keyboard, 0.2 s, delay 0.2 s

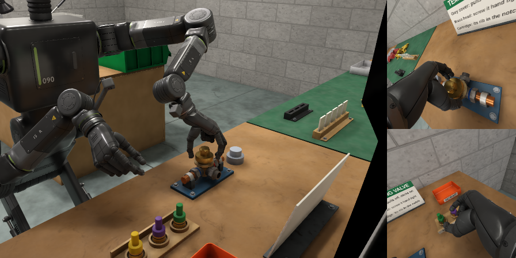R -117 402 688, 76 64 5, 6 0 -100, 19, tips 15 23 124, 15 70 125, 6 44 75, -10 40 66, -22 39 59. L 44 470 882, 0 100 0, -100 0 -4, 63, tips 15 -8 125, 24 -85 125, 6 -85 125, -10 -41 62, -22 -40 57. Base. Camera 563, 1 40 91, 100 -2 0

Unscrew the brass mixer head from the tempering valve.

R> w1 L> e22 x1 ring 0 0 2 little 1 1 1
